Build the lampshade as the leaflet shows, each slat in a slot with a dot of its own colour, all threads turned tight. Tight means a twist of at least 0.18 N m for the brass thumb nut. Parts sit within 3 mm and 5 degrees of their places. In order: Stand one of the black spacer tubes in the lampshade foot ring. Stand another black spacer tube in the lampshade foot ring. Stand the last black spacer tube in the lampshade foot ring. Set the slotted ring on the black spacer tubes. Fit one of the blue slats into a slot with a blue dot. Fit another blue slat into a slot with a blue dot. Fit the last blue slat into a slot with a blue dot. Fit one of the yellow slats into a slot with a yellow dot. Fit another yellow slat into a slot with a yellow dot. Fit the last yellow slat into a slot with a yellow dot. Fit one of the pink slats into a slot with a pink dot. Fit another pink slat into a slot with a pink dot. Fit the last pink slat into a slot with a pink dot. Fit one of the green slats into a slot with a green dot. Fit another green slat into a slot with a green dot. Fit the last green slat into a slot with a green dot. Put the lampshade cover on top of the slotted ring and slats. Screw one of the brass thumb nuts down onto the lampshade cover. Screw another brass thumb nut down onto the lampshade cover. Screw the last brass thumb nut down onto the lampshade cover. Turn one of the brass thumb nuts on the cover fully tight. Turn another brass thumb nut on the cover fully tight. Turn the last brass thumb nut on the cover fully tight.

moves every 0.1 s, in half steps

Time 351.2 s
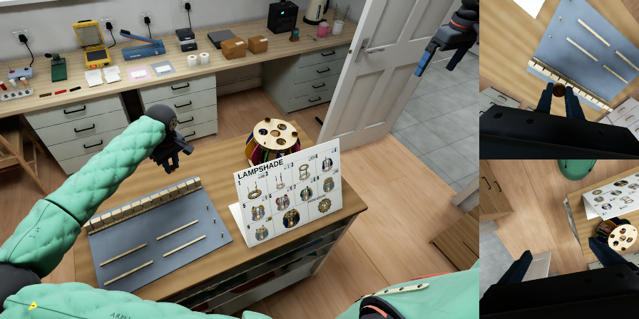C549 R648607438500600500405500469110e754574371 L450681400499600500436499423023e407619278

L616498561502462499500e525488612
L619498562502462499500e531488616
L616500561502462499500e535500614
L617494563502462499500e541496618
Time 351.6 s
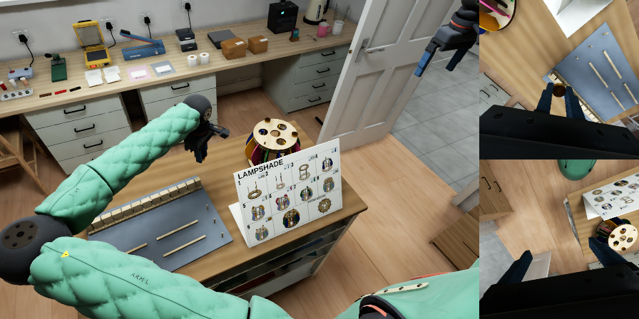C549 R648607438500600500405500469110e754574371 L474681413500600500459500409023e412616299

L614496562500462500500e549492621
L614502562500462500500e555496620
L614498562502464499500e561498617
L614498562502464499500e562502610
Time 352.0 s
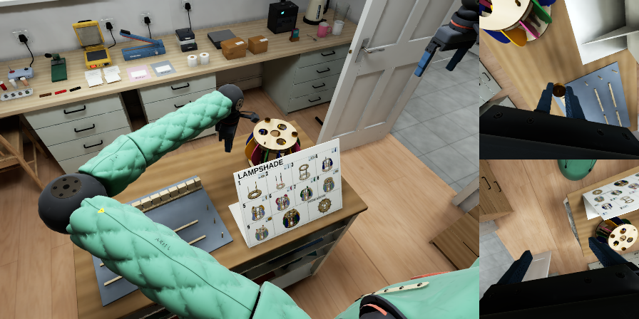C549 R649607439500600500405500469110e754574371 L498682427500600500485500401023e422614321

L617498563502462499500e569504611
L612500561502462499500e573504605
L608498558502464499500e577500601
L596498550502468499500
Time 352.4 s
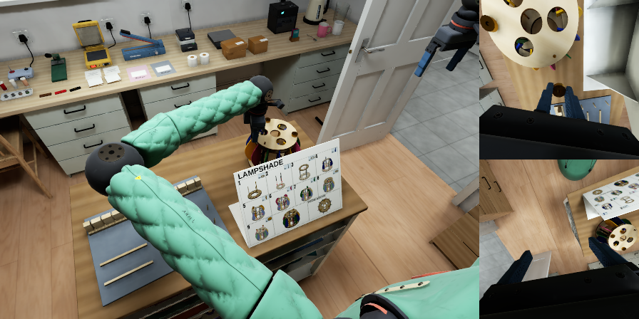C549 R649608439500600500405500469110e754574371 L521682440500600500511500401023e436613342

L578500541500472500500
L549504526500482500500
L526504514502492499500
L511502504
